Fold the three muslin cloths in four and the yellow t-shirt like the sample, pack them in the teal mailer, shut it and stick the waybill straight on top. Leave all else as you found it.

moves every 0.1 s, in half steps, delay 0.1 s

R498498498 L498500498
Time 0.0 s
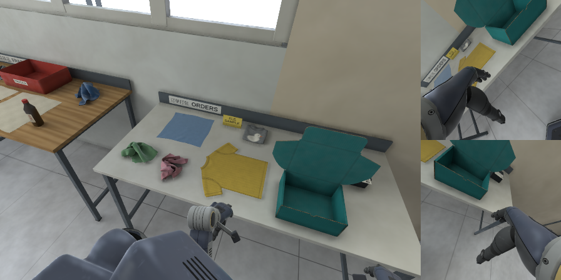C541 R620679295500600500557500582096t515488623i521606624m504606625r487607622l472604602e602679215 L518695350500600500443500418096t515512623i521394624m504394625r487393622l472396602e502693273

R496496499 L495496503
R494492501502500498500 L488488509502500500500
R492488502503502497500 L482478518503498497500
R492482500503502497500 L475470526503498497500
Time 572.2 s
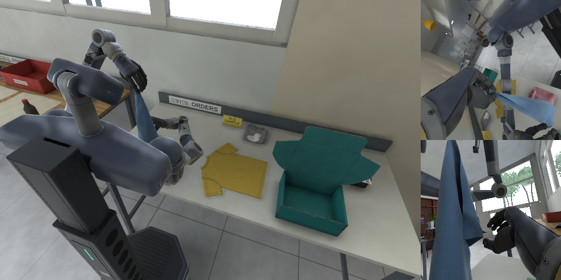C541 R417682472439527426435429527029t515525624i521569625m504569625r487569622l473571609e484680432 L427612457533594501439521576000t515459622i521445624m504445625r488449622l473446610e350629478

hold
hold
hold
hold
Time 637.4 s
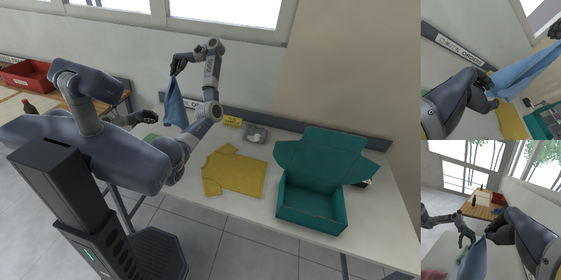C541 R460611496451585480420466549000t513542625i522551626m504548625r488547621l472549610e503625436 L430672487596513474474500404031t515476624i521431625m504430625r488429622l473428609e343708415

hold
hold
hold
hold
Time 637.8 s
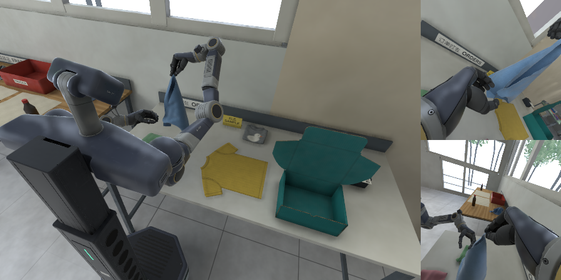C541 R460611496451585480420466549000t513542625i522551626m504548625r488547621l472549610e503625436 L430672487596513474474500404031t515476624i521431625m504430625r488429622l473428609e343708415

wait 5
L503498497
L506498499
L511496502500502502500
L515496503500504500500
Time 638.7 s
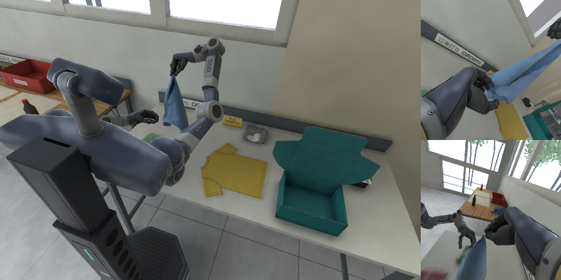C541 R460611496451585480420466549000t513542625i522551626m504548625r488547621l472549610e503625436 L431672487596513474473500404031t515476624i521431625m504430625r488429622l473428609e343708416

L518496500500504500500
L520496498
L521496495500502500500
L519498494
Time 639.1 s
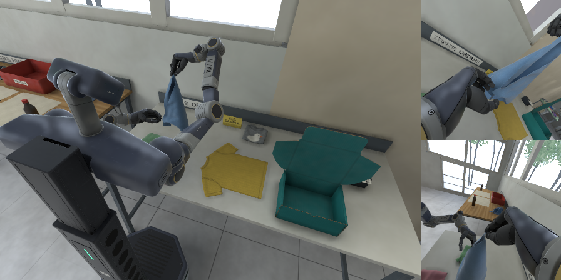C541 R460611496451585480420466549000t513542625i522551626m504548625r488547621l472549610e503625436 L436671487595514471471500404031t515476624i521431625m504430625r488429622l473428609e342707422

L519500492
L520498489
L519498492
L517500492
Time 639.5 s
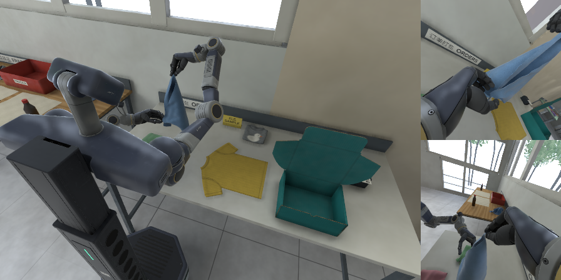C541 R460611496451585480420466549000t513542625i522551626m504548625r488547621l472549610e503625436 L439671486595514471470500404031t515476624i521431625m504430625r488429622l473428609e342707422

L513500493
L509498494
hold
hold
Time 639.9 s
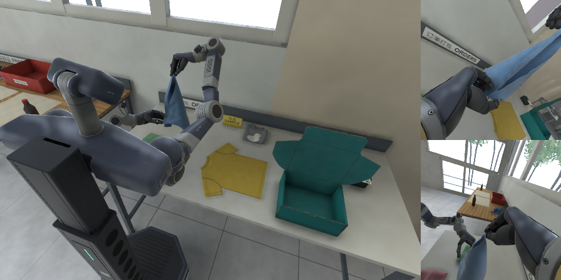C541 R460611496451585480420466549000t513542625i522551626m504548625r488547621l472549610e503625436 L442671485595514471470500404031t515476624i521431625m504430625r488429622l473428609e343707423

hold
hold
hold
hold
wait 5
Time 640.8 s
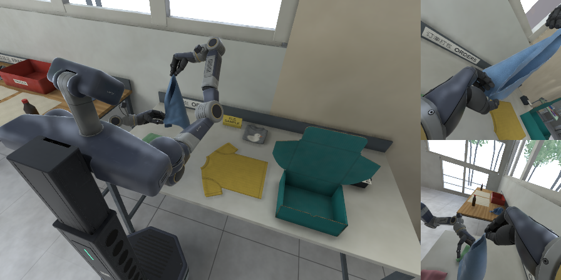C541 R460611496451585480420466549000t513542625i522551626m504548625r488547621l472549610e503625436 L442671485595514471470500404031t515476624i521431625m504430625r488429622l473428609e343707423

hold
hold
hold
hold
